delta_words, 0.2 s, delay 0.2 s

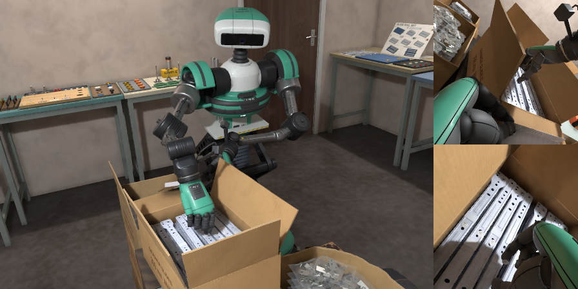R -70 584 802, -11 97 22, 49 24 -84, 15, tips 15 26 124, 16 68 126, 6 43 73, -10 40 64, -22 39 59. L -71 560 1016, -80 21 -56, -59 -11 80, 0, tips 15 -43 124, 17 -52 126, 7 -45 63, -10 -43 56, -22 -42 51. Base. Camera 1483, -2 40 92, 100 5 0

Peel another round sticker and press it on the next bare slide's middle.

R right 0 open 2t500499500i502503500m500500501r500500501l500500500 L tipaway 0t503476489i505527486r500501501l501500501 B500500500
